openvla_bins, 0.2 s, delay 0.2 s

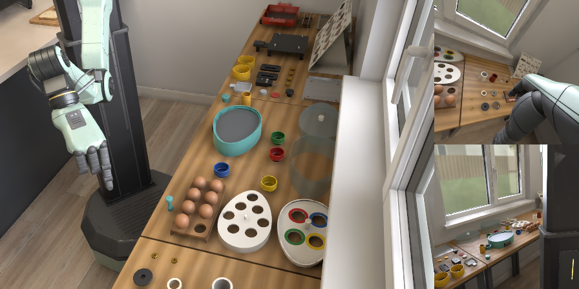R -285 57 966, 1 77 63, 55 52 -65, 81, tips 20 -13 147, 20 121 150, 8 53 90, -13 48 80. Base. Camera 957, -1 -78 -63

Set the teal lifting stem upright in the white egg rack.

132 130 134 129 133 130 175 128 129 128 128 125 129 128 128 128 128 128 128 128 128 128
